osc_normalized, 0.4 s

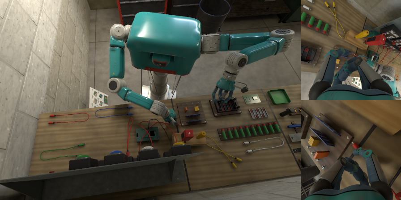R 427 153 895, -4 60 -80, 5 -80 -60, 0, tips 0 22 80, 15 0 123, 0 -7 98, -15 0 123. L 372 334 1140, 60 -3 -80, 80 -4 60, 0, tips 0 -22 80, 15 0 123, 0 8 98, -15 0 123. Base. Camera 755 34 1860, -41 -6 -91, -17 98 1

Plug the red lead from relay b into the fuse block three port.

[0.043, 0.008, -0.009, -0.008, -0.010, -0.041, 1.00, 0.000, 0.000, 0.000, 0.000, 0.000, 0.000, 0.000, 0.000, 0.000, 0.000, 0.000, 0.000, 0.000, 0.000, 0.000, 0.000, 0.000, 0.000, 1.00, 0.000, 0.000, 0.000, 0.000, 0.000, 0.000, 0.000, 0.000, 0.000, 0.000, 0.000, 0.000, 0.000, 0.000, 0.000]
